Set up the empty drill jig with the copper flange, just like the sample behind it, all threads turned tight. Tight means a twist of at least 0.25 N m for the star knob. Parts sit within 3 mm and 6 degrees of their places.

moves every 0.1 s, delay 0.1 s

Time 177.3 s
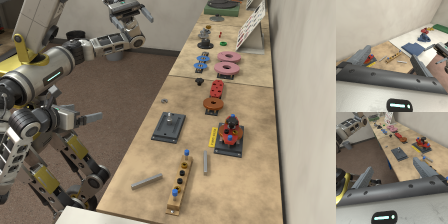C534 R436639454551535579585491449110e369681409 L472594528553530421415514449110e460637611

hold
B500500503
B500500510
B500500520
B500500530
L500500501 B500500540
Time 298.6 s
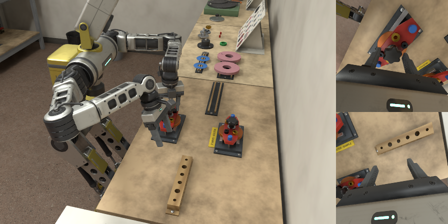C534 R498676466532594487464499407080e425632428 L502689529500600500597500523060e505640601

L501500500500498500500
L501500500500493500500
L500500500500485499500
L500500500500469499500
L500500500500454500500
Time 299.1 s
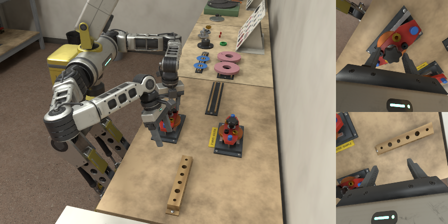C534 R498676466532594487464499407080e425632428 L502689529500600500594500535060e505640601

L500500500499447500500
L500500500499445500500
L500500500500445500500
L500500500500446500500
L500500500500446500500
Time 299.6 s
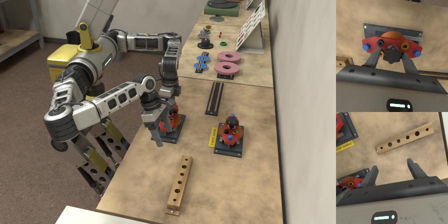C534 R498676466532594487464499407080e425632428 L502689529500600500524500597060e505640601

L500499500500446500500
L500499500500446500500
L500500500500445500500
L500501500500445500500
L500500500499446500500
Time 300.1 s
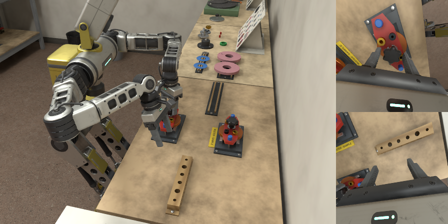C534 R498676466532594487464499407080e425632428 L502688529500600501428500570060e505639601

L500500500499446500500
L500500500500445500500
L500500500500445500500
L500500500500446500500
L500500500500446500500
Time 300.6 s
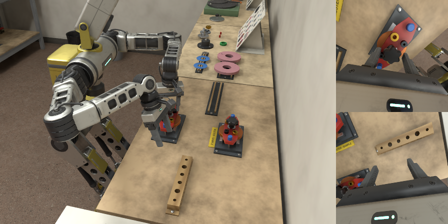C534 R498676466532594487464500407080e425632428 L502689529500600500404500473060e505639601

L500500500500446500500
L500500500500446500500
L500500500500445500500
L500500500500445500500
L500500500500446500500
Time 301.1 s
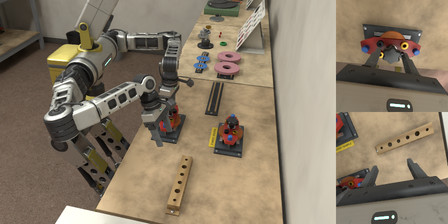C534 R498676466532594487464499407080e425632428 L502688529500600500474500403060e505638601

L500500500500446500500
L500500500500448500500
L500500500500462500500
L500500500500478500500
L500500500500490500500
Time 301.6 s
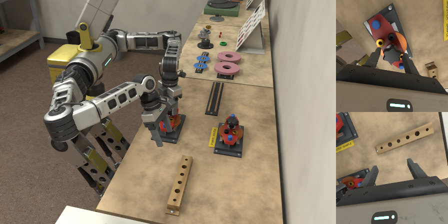C534 R498676466532594487464499407080e425632428 L502689529500600500563500422060e505637601

hold
hold
L500500500500501500473
hold
hold
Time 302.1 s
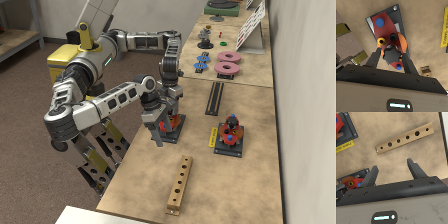C534 R498676466532594487464499407080e425632428 L502689529500600500569500428044e505637601

hold
L500500500500501500500
L500500500500506500500
L500500500500515500500
L500500500500532500500
L500500500500547500500
